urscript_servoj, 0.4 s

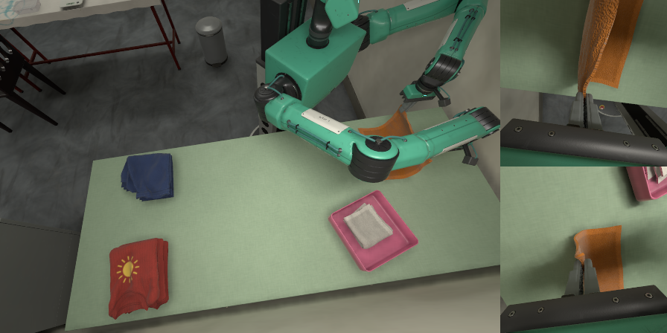R joints 108 5 -104 79 -69 85 105, 593 64 158, -3 -4 -100, -57 -82 5, 4. L joints 117 51 -106 130 108 -82 41, 414 189 161, -3 -3 -100, -58 -81 5, 3. Torso joints 479. Base. Camera 450 -642 947, -34 23 -91, 68 73 -6
servoj([1.8915, 0.0922, -1.8100, 1.3751, -1.2049, 1.4883, 1.8315]) # right
rq_move(246) # right
servoj([2.0423, 0.8871, -1.8429, 2.2769, 1.8920, -1.4336, 0.7078]) # left
rq_move(248) # left
set_torso([0.479])
set_base([0.000, 0.000, 0.0000])

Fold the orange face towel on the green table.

servoj([1.8373, 0.0223, -1.8188, 1.2675, -1.2399, 1.4365, 1.8000]) # right
rq_move(255) # right
servoj([1.9996, 0.9399, -1.8864, 2.2523, 1.7912, -1.4416, 0.6452]) # left
rq_move(255) # left
set_base([0.000, 0.000, 0.0004])
